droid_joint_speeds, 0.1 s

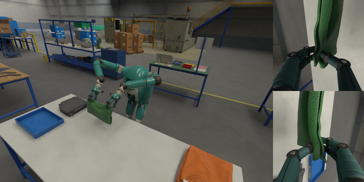R joints 122 53 -110 96 62 -43 79, 661 -102 258, 73 13 -67, 66 11 75, 1, tips 0 -10 143, 12 8 145, -12 10 145. L joints 111 57 -93 95 61 -51 69, 667 118 268, 74 -13 -66, -65 12 -75, 2, tips 0 9 143, 12 -10 144, -12 -9 144. Torso joints 469. Base. Camera 1354 768 909, -78 -44 -45, -51 86 5

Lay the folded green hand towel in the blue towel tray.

[0.01, -0.01, 0.00, 0.01, 0.00, -0.02, 0.02, 1.00, 0.000, 0.000, 0.000, 0.000, 0.000, 0.000, 0.000, 0.000, 0.000, 0.00, 0.03, 0.00, 0.03, -0.01, 0.01, 0.01, 1.00, 0.000, 0.000, 0.000, 0.000, 0.000, 0.000, 0.000, 0.000, 0.000, 0.000, 0.061, -0.163, -0.01]
